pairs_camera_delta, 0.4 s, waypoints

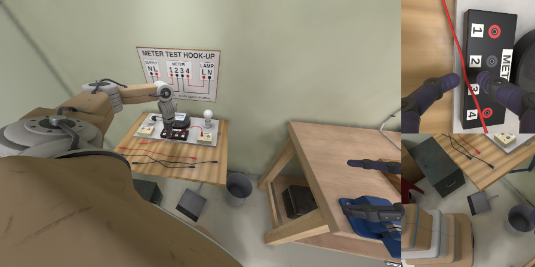R 295 94 254, -58 16 80, 71 -38 59, 126, tips 0 -74 146, 0 74 147. L -179 -6 788, -14 47 87, 7 -87 48, 17, tips 0 17 146, 0 -16 146. Base. Camera 647, 0 -70 -71

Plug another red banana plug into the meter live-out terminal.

R: position x=+0 y=+0 z=+0 rotation rx=+0.1 ry=+0.0 rz=+0.0 | L: position x=-33 y=+0 z=-5 rotation rx=-0.7 ry=-16.1 rz=-29.4 grip=+1 thumb thumb_x=+0 thumb_y=+0 thumb_z=+0 index index_x=+0 index_y=+0 index_z=+0 | base forward=+0 left=+0 turn_left=+0.0
